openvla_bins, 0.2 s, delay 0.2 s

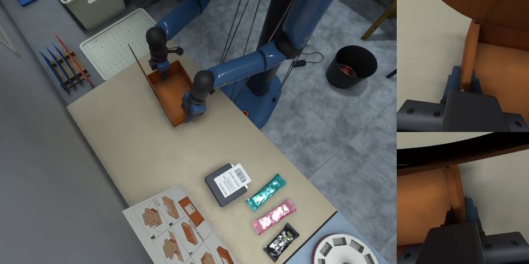R -166 -261 976, -6 38 93, -49 -82 30, 13. L -50 -62 907, -32 51 80, -48 -81 33, 14. Base. Camera 1617, -5 -33 -94

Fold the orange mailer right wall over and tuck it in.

128 130 134 121 116 133 30 128 128 128 128 128 128 31 128 128 128
